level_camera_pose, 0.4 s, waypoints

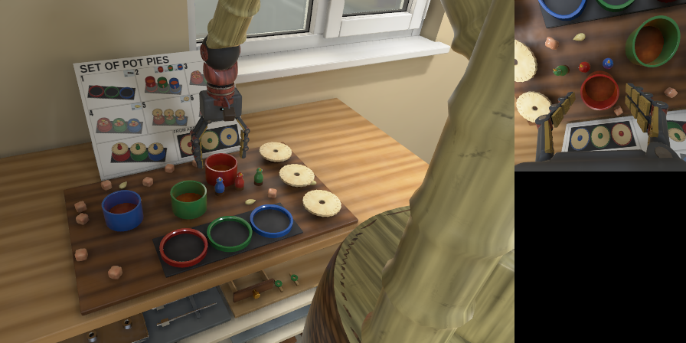R -62 569 827, 0 100 0, -94 1 -34, 104. Base. Camera 651, 3 59 80, 100 -6 0
R485642457500600500406501466104 B500500500

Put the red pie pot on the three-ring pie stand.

R485647457500600501406500466074
